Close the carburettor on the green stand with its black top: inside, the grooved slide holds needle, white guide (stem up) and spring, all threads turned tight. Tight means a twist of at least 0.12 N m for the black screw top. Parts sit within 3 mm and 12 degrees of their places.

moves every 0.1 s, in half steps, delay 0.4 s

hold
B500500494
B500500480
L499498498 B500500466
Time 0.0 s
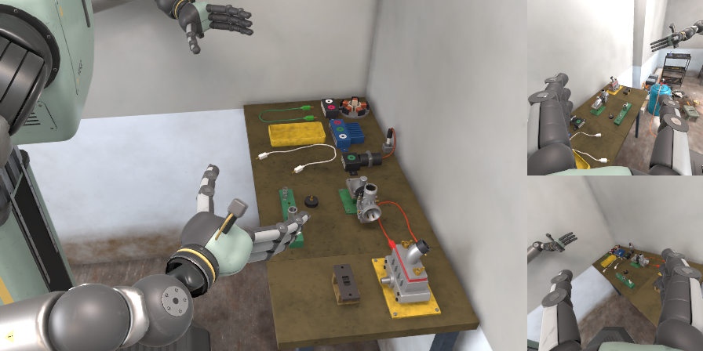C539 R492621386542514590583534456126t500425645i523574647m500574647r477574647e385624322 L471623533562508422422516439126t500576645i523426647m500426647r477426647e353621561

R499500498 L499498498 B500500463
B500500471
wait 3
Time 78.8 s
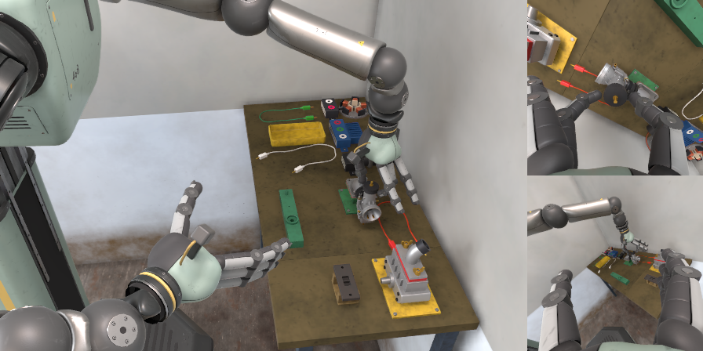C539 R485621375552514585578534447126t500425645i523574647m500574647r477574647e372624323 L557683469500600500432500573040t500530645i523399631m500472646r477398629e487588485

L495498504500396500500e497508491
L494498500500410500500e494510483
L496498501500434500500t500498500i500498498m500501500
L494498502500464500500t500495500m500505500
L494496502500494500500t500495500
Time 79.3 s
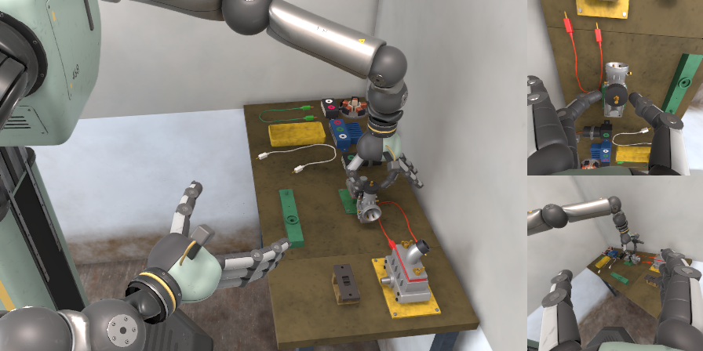C539 R485621375552514585578534447126t500425645i523574647m500574647r477574647e372624323 L557683469500600500402500480040t500530645i523399631m500472646r477398629e487588485

L496496501500524500500t500495500m500504500
L497496503500550500500t500496499i500498498m500505499r500501501
L495498504499576498500t500488496i500501501m500517494r500505505
L495498504497596499500t500481492i500504503m500527488r500506505
L495496504498604501500t500481493i500506505m500525489r500506505
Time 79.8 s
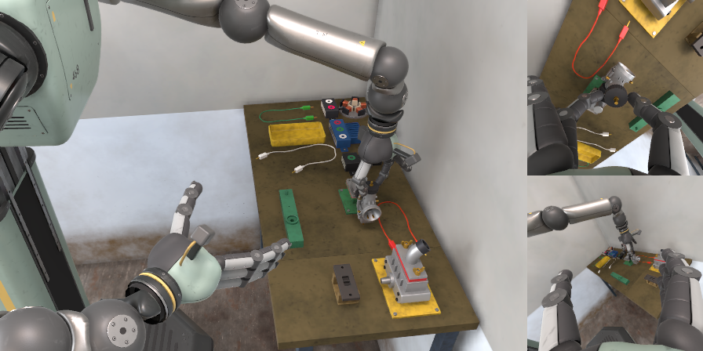C539 R485621375552514585578534447126t500425645i523574647m500574647r477574647e372624323 L557683469500600500424500435034t500527645i523400631m500476646r477398629e486590482

L495498504500606500500t500480493i500507505m500526489r500506505
L496496506499606498500t500481494i500507505r500506505
L496496506499608498500i500506504r500507505
L496498506500608500500t500482494i500506504r500505503e501494496
L498498505500604500500t500483494i500505503m500526490e498508488
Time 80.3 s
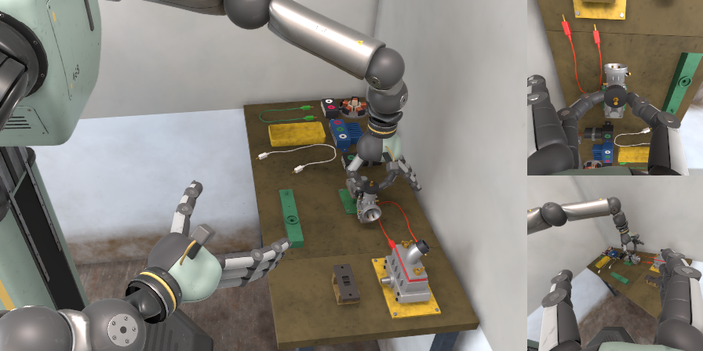C539 R485621375552514585578534447126t500425645i523574647m500574647r477574647e372624323 L557683469500600500400500502029t500525644i523404635m500478646r477403634e488585488

L497498503500604500500t500484495i500504502m500525491r500503502e497506491
L497498503499606498500t500485495m500524491r500505503e499506496
L497498503497606499500t500486495i500503501m500523491
L497498503498606501500i500504502m500522492r500503501e499504492
L496496501500608500500t500487496i500504502r500502501e498508488
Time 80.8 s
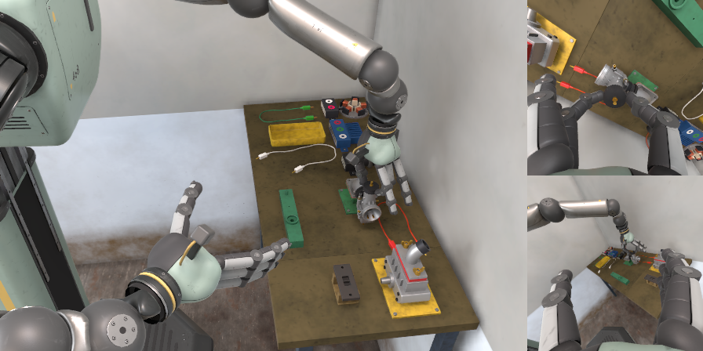C539 R485621375552514585578534447126t500425645i523574647m500574647r477574647e372624323 L557683469500600500448500585028t500524644i523413641m500477646r477411640e489581490

L496498501499606498500i500504502m500521492r500503501e499510492
L496498501499606498500r500504502
L496498501499606498500t500487496i500503501e501502496
L496498501500608500500r500503501e498504490
L496498501500606500500e497508491
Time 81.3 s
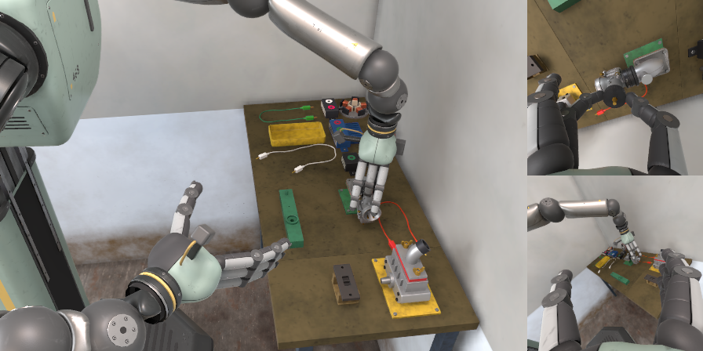C539 R485621375552514585578534447126t500425645i523574647m500574647r477574647e372625323 L557683469500600500543500590029t500524644i523419644m500477646r477417643e489581491

L494496502499606498500e499508498
L494498502497604499500
L494498502498606501500e500502494
L494498502500604500500e497504492
L494498502500586500500e498504494
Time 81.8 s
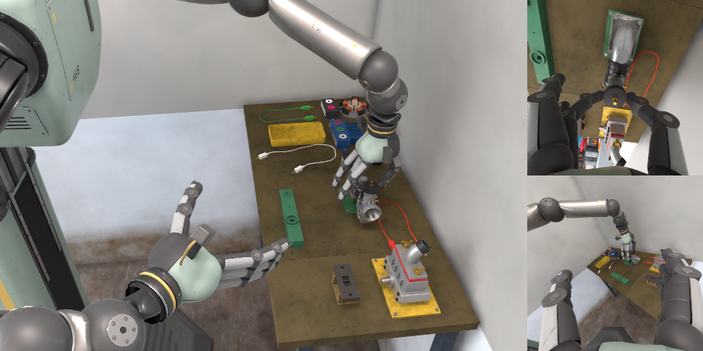C539 R485621375552514585578534447126t500425645i523574647m500574647r477574647e372625323 L557683469500600501599500512029t500524645i523423645m500477646r477422645e489581490

L494498502500566500500e497506492
L494498502500536500500
hold
hold
L494498502500516500500t500483494i500498499m500524490r500499500
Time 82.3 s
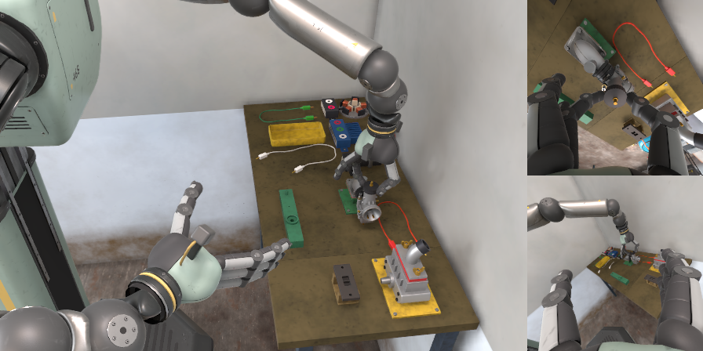C539 R485621375552514585578534447126t500425645i523574647m500574647r477574647e372625323 L557683469500600500570500428029t500524645i523423645m500478646r477422645e489581491

L494498502500534500500t500474489i500497499m500537481r500498499e499502496
L494498502498552501500t500470486i500498499m500542476r500499500e499504496
L494498502498562501500t500469486i500501500m500543476r500501500e499504496
L495496504499556498500e499508498
L493496505499542498500
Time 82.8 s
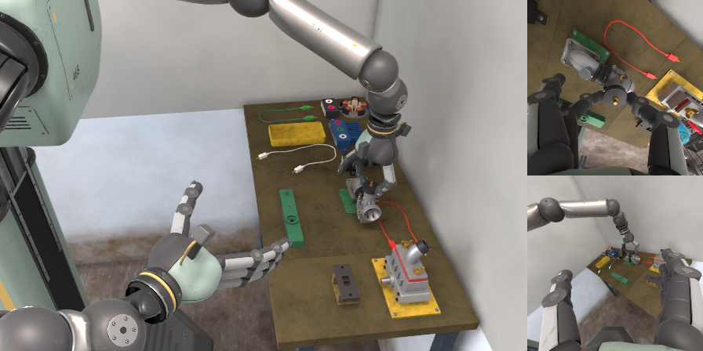C539 R485621375552514585578534447126t500425645i523574647m500574647r477574647e372625323 L557683469500600501550500413028t500524645i523422645m500478646r477421645e489581491

L493498505500522500500
hold
hold
L495496504500520500500
L495496504500544500500
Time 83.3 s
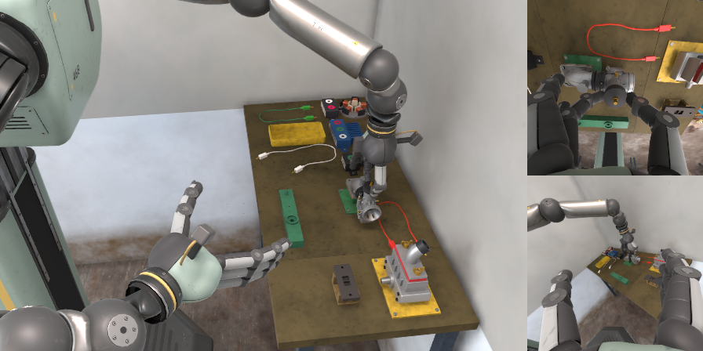C539 R485621375551514585578534447126t500425645i523574647m500574647r477574647e372624323 L557683469500600500506500400027t500524645i523422645m500479646r477422645e490581492

L493498505500566500500
L493498505500578500500
L493498505500570500500
L493498505500554500500
L494498506500530500500
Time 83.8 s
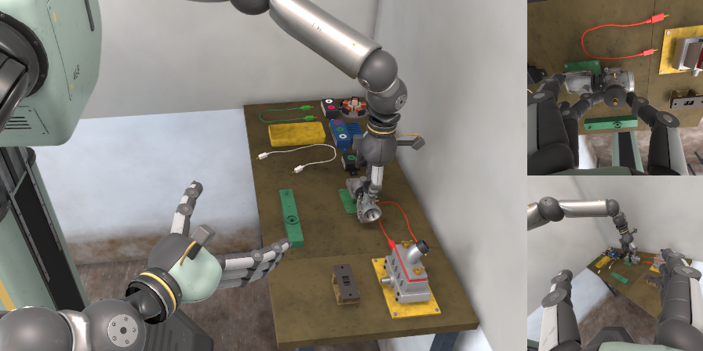C539 R485621375552514585578534447126t500425645i523574647m500574647r477574647e372624323 L557683469500600500482500402027t500524645i523422645m500479646r477422645e490579492

hold
hold
Lt500477490m500534483
Lt500492497m500513496
Lt500501500m500500501
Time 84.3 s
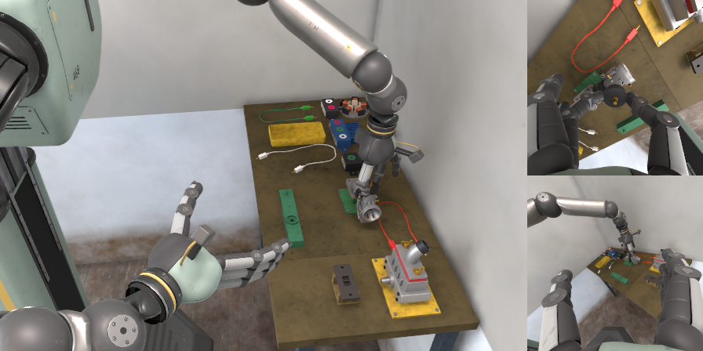C539 R485621375552514585578534447126t500425645i523574647m500574647r477574647e372624323 L557683468500600500439500421027t500523645i523422645m500478646r477422645e490576492

L493498505500494500500m500499500
L493498505500474500500
L495498504500452500500t500501500m500500499
L499498503500430500500t500503500i500498499m500498500r500498499
L500498500500412500500t500504500m500496500e496538489
L498498501501404502500m500497500
L496498501501402502500i500497499r500497499
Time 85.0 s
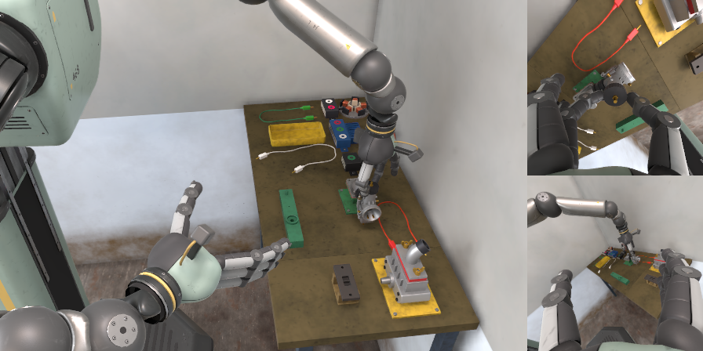C539 R485621375552514585578534447126t500425645i523574647m500574647r477574647e372624323 L557683469500600500445500417032t500526645i523422645m500476646r477422645e490576492

L498496501502402499500i500489494r500487493
L497498499500402500500i500486492m500499500r500484490
L498498501500404500500i500487492r500485490
L496498501500404500500i500490493r500490493e493520475
L494498502500404500500i500492494r500493495e496510489
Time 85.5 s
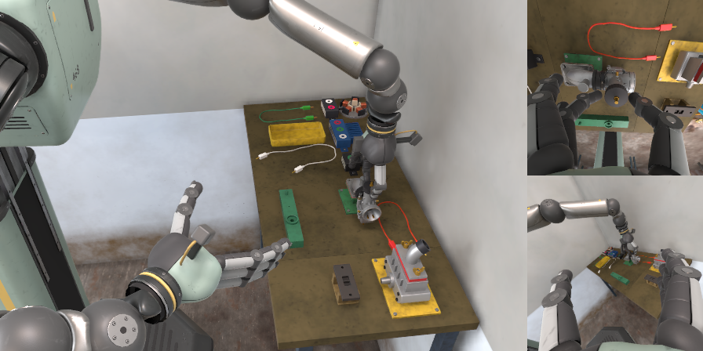C539 R485621375552514585578534447126t500425645i523574647m500574647r477574647e372624323 L557683469500600500521500402039t500530645i523420644m500473646r477420644e489583490

L494498502501402502500i500493495r500496496e498500494
L497498503501404502500i500495496r500498498e500498494
L496496501500404500500e500504494
L496498501502402499500e497504492
L495498504500406500500i500497497e498506494
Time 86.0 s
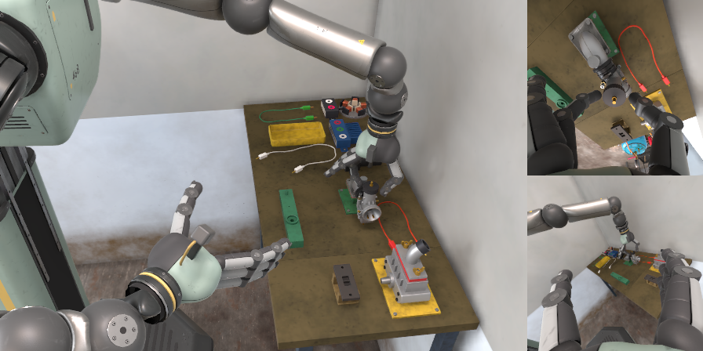C539 R485621375552514585578534447126t500425645i523574647m500574647r477574647e372624323 L557683469500600500594500466040t500530645i523401632m500472646r477399631e488587486

L495496504500422500500e497506492
L495498504500440500500t500498500i500497497m500501500e497506492
L494498502500468500500t500495500m500504500e499502496
L494498502500494500500
L495498504500520500500t500495500m500504500
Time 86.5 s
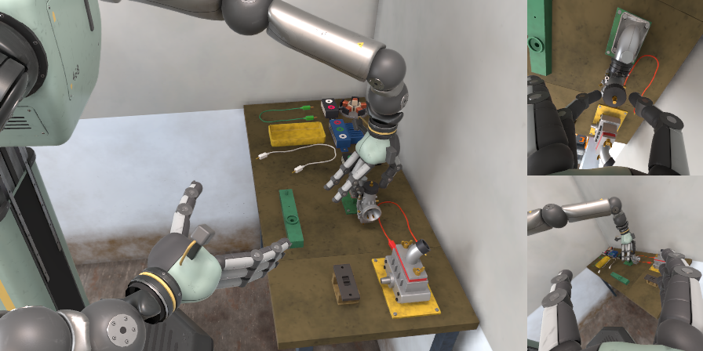C539 R485621375552514585578534447126t500425645i523574647m500574647r477574647e372624323 L557683468500600500590500544040t500530645i523400632m500472646r477398629e488588485

L496498501500544500500t500495500m500499500e497502492
L494496502500568500500t500499500m500500501e498502494
L494498502499582498500t500490497i500498498m500518495r500502502e499506496
L494498502497590499500t500478491i500501501m500534485r500505504
L494498502500588500500t500470485i500504503m500544475r500506505
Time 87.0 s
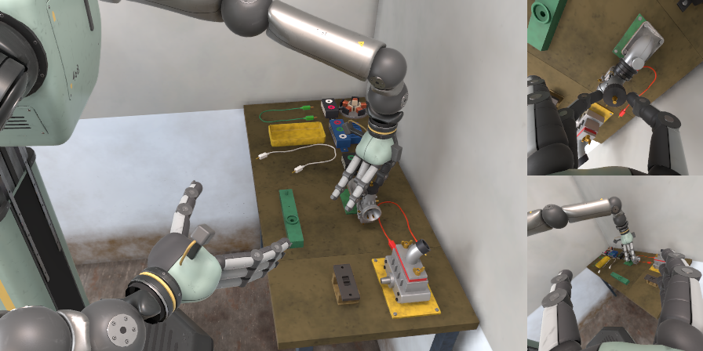C539 R485621375552514585578534447126t500425645i523574647m500574647r477574647e372624323 L557683469500600500581500558033t500525645i523401632m500475646r477398629e487588485

L495496504500574500500i500506504m500542476r500506505
L493496505500556500500t500470486i500506504m500543476r500506505
L493496505499530498500i500507504r500507505
Li500507504r500507504
Li500507504r500507504
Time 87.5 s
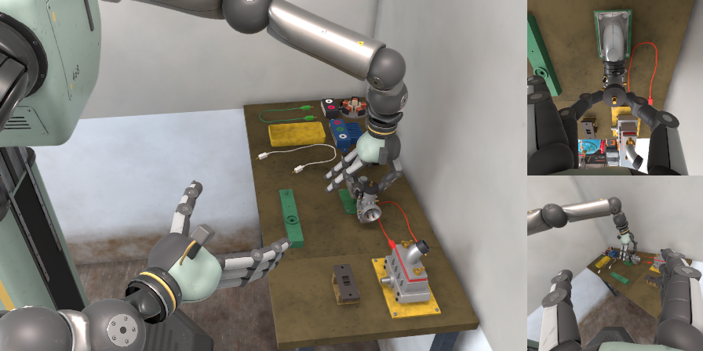C539 R485621375552514585578534447126t500425645i523574647m500574647r477574647e372624323 L557683468500600500599500486027t500522644i523404635m500477646r477403633e488586487

Li500507504r500507504
L495496504500502500500i500507504r500507504
L495496504500522500500i500507503r500507504
L496496506500544500500
L494496506500570500500r500504502
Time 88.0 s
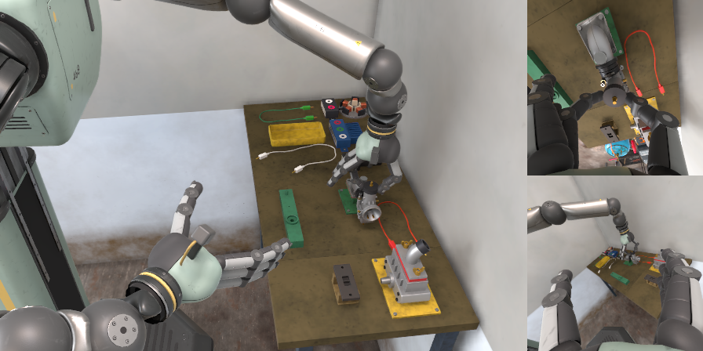C539 R485621375552514585578534447126t500425645i523574647m500574647r477574647e372624323 L557683468500600500594500466027t500522644i523415641m500478646r477413640e489584490

L494496506500586500500e499488503
L494496506500580500500e499496498
L496496506500560500500e499498496
L496496506500532500500
L496496506499510498500
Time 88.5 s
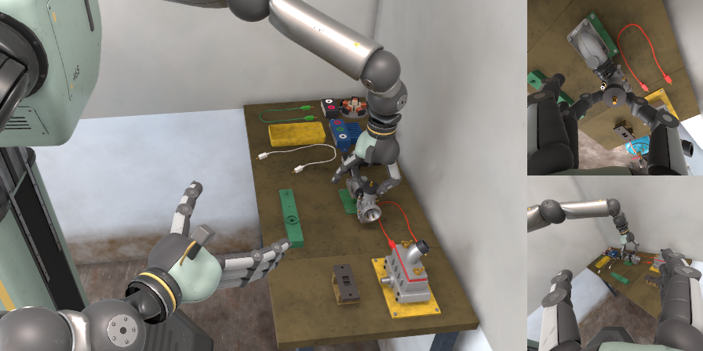C539 R485621375552514585578534447126t500425645i523574647m500574647r477574647e372624323 L557683468500600500573500432027t500523644i523423645m500478646r477421645e489581491

hold
L496496506500498500500
hold
hold
L496496506500522500500e495508493
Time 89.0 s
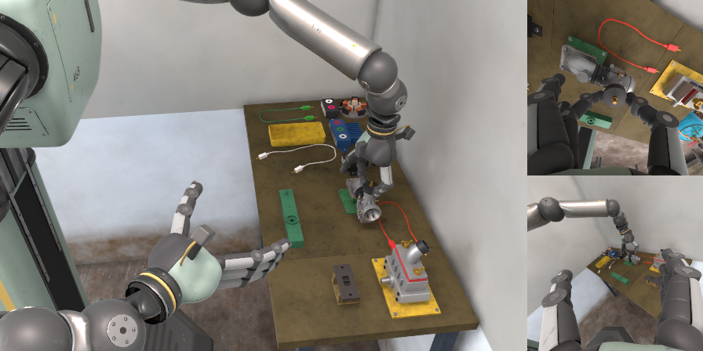C539 R485621375552514585578534447126t500425645i523574647m500574647r477574647e372625323 L557683468500600500543500410027t500523644i523423645m500478646r477422645e490580492

L496496506500548500500e497508491
L496496506499570498500e499508496
L496496506499586498500
L496496508500580500500
L496496506500560500500
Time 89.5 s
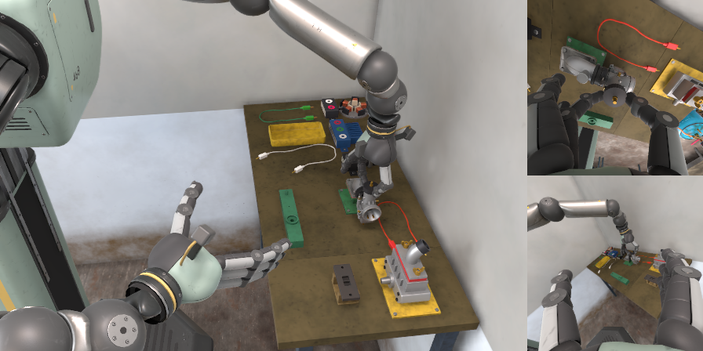C539 R485621375551514585578534447126t500425645i523574647m500574647r477574647e372625323 L557683468500600500537500407027t500523644i523423645m500478646r477422645e490581491

L498496505500532500500
hold
hold
Lt500477490m500534484
Lt500492497m500512496
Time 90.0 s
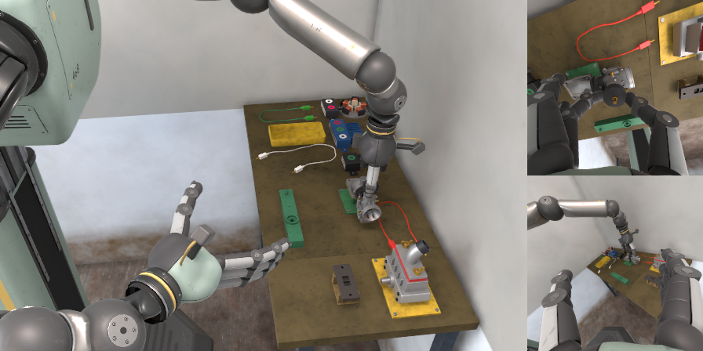C539 R485621375552514585578534447126t500425645i523574647m500574647r477574647e372624323 L557683468500600500471500404027t500523644i523423645m500478646r477422645e490579491

Lt500501500m500500501
L498496505499492498500m500499500
L497498503500474500500
L497498503500454500500t500499500m500499500
L498498501500430500500t500501500i500498499m500497500r500498499e494528489
L498498501500412500500t500502500m500496500
L498498501500404500500t500502499m500497500
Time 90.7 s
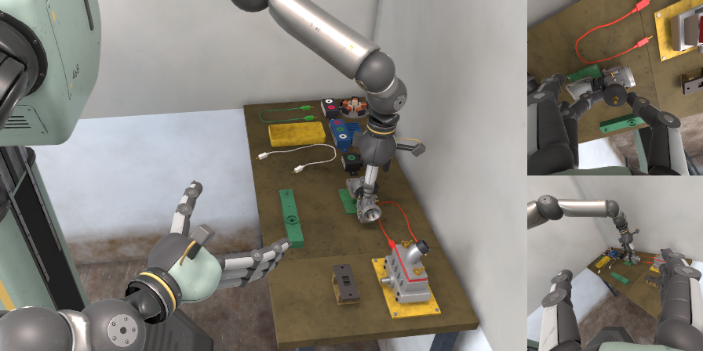C539 R485621375552514585578534447126t500425645i523574647m500574647r477574647e372624323 L557683469500600500471500404032t500526645i523423645m500476646r477422645e490579491

L498498501500402500500t500502499m500499500
L496498499500402500500i500491496r500491495
L494498502500402500500t500501500i500484491m500499500r500486492
L496498501501402502500r500485491e494512477
L496498501501404502500i500488491r500487491e496506482
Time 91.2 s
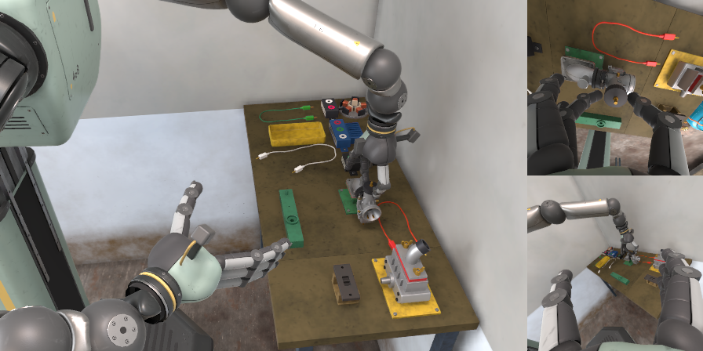C539 R485621375552514585578534447126t500425645i523574647m500574647r477574647e372624323 L557683469500600500543500410037t500528645i523421644m500473646r477420644e489585489

L496494501502404499500i500491493r500491493e497502492
L495496504502402499500i500493495e499502496
L495498504500402500500r500497497e499502498
L496498501500402500500i500498498r500498498e499502496
L494498502500404500500r500498498e500504494
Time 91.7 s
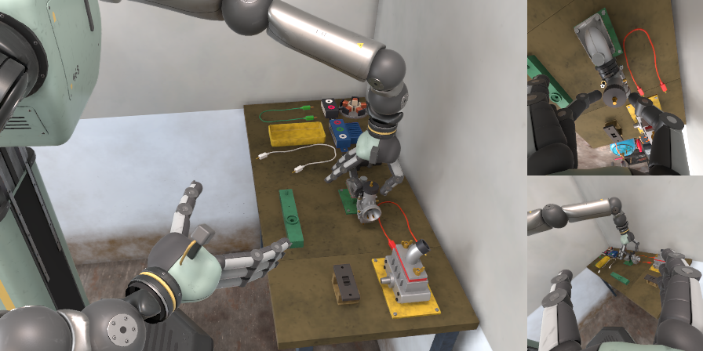C539 R485621375552514585578534447126t500425645i523574647m500574647r477574647e372624323 L557683468500600500598500478039t500529644i523404634m500472646r477402633e488588485

L494498502500406500500i500499499e499502498
L495498504500422500500t500501501i500498498e501502496
L497498503500442500500t500499501i500497497m500501500e499500496
L496498501500468500500t500496500m500505500
L494496502498494501500t500495500r500498498
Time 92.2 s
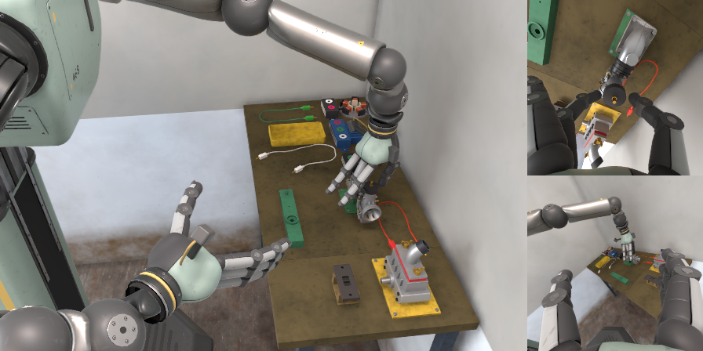C539 R485621375552514585578534447126t500425645i523574647m500574647r477574647e372625323 L557683469500600500582500557040t500529644i523400631m500472646r477400631e487588485

L494498502498520501500t500495500m500505500
L495498504500542500500t500495500m500505500
L495498504500566500500t500499500m500501500
L493498505500584500500t500489496i500498498m500518494r500499499
L493498505499592498500t500478491i500501500m500534484r500501501
